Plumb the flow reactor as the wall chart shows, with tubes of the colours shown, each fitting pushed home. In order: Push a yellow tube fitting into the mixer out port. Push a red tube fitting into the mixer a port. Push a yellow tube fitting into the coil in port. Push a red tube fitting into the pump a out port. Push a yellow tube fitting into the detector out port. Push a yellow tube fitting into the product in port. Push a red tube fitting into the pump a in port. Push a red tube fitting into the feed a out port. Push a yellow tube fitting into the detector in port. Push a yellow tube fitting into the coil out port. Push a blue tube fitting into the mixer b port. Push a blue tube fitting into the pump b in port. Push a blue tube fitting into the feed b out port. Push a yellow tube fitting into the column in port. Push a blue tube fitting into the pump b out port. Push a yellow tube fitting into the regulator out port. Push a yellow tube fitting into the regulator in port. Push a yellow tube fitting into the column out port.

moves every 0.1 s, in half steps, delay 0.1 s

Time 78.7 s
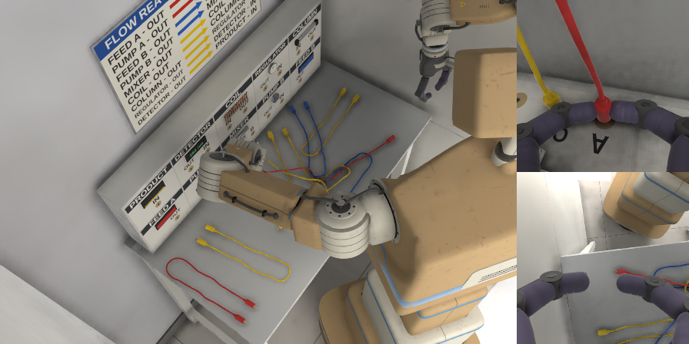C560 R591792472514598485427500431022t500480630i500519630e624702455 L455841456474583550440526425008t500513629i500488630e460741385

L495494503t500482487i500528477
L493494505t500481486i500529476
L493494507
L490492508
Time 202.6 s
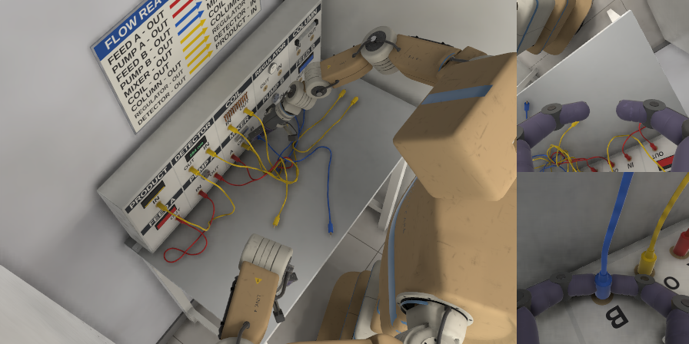C560 R468842475439579495441450437006t500488627i500511629e555751475 L481792340495599513406500467022t500520630i500481631e474707282

R482490519
R480490520
R482490519
R484488517
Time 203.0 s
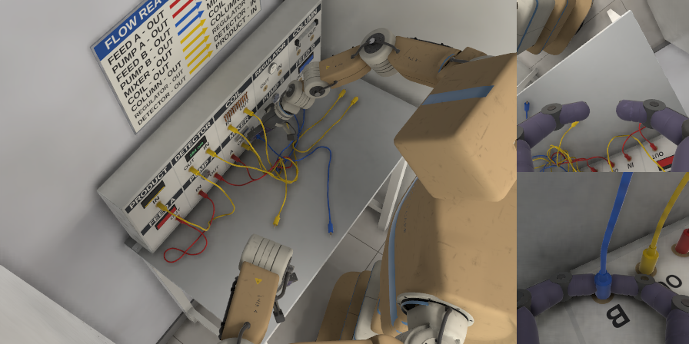C560 R467842476439579495441450437006t500488627i500511629e554752474 L481792340495599513406500467022t500520630i500481631e474707282

hold
R487488514
R492490511
hold
R492490511
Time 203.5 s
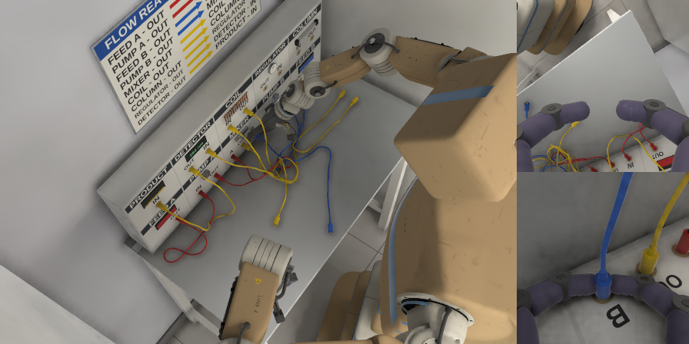C560 R467842476438579495441450437006t500488627i500511629e554752474 L481792340495599513406500467022t500520630i500481631e474707282

hold
hold
R499490506t500514492i500477485
R504488501t500505498i500491496
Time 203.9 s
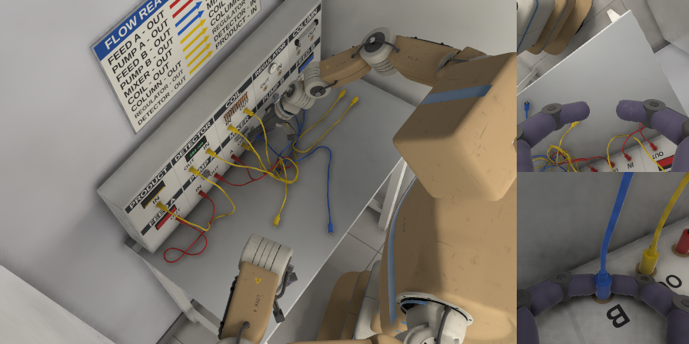C560 R467842476438579495441450437006t500488627i500511629e555752475 L481792340495599513406500467022t500520630i500481631e474707282

R510482500t500499500i500499500
R516476501t500497499i500502499
R530466504502500498500t500496500i500504499
R548462505505500495500t500494500i500506499e530462534
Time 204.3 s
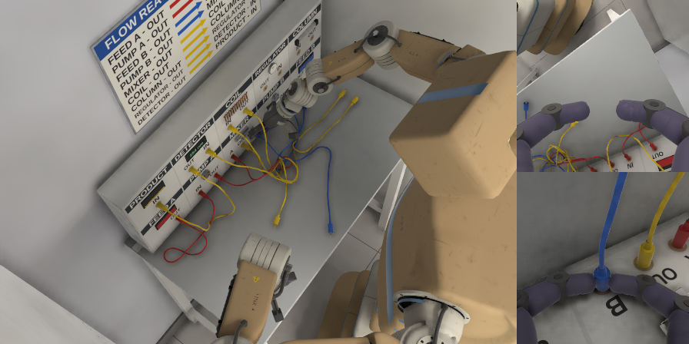C560 R469839476438578496441450437010t500486628i500513630e557750477 L481792341495599513406500467022t500520630i500481631e474707282

R567464513515504487500t500496502i500506501
R583474522525506478500
R592486532530508471500
R588498540532508470500
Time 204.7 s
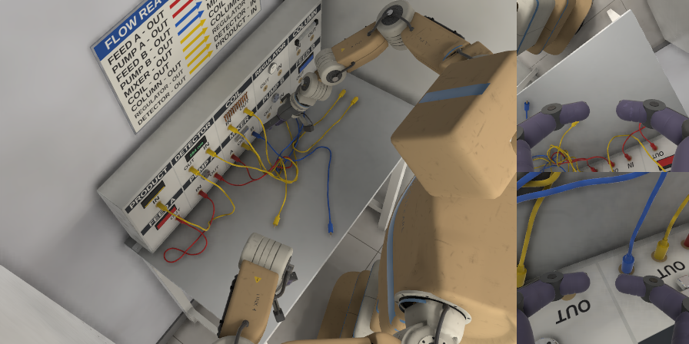C560 R484833481446584508434464434021t500481630i500519630e565742485 L481792341495599513406500467022t500520630i500481631e474707282

R569514552532508470500
R545524562530506471500
R514528556523506476500
R492522541515504485500
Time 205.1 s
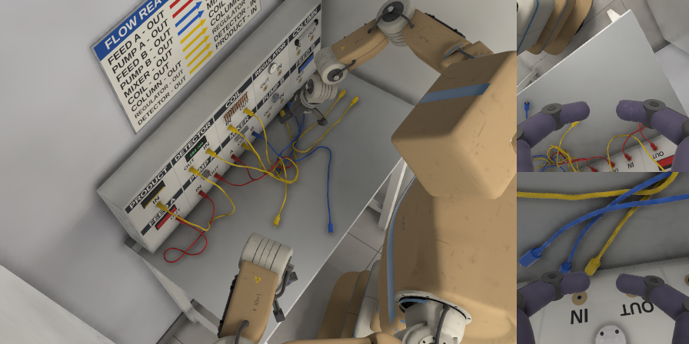C560 R496838494466589530426494433021t500481630i500519630e563740484 L481792341495599513406500467022t500520630i500481631e474707282

R488512522510502492500
hold
hold
hold
